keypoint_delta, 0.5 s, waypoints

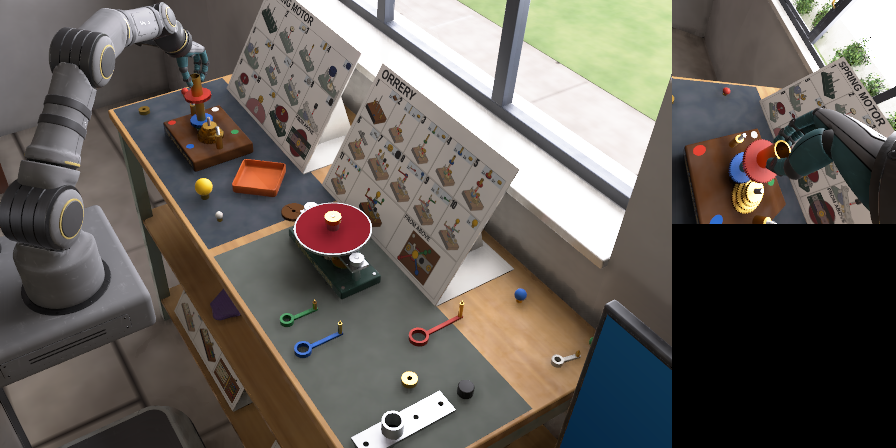R -323 882 1490, 0 100 -1, 49 1 87, 19, tips 13 23 104, 20 54 105, 6 55 106. Base. Camera 1043, 0 66 75, 100 0 0

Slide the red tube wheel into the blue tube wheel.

R502503499512501513488500491t501514496i499494498m500492497 B500501500
